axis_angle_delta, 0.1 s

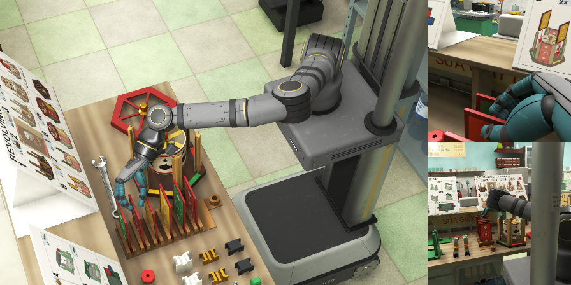R 654 200 152, 7 64 -76, 100 -1 9, 15, tips 13 25 105, 17 53 105, 4 53 105. Base. Camera 826 1087 1507, -24 -57 -78, -93 37 1

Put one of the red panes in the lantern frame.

position: 0.0 0.5 -0.7; rotation: -0.15 -0.67 -0.72 0.1; gripper: 1.5; thumb: 0.0 0.0 0.0; index: 0.0 0.0 0.0; middle: 0.0 0.0 0.0
base: 0.0 0.0 0.0
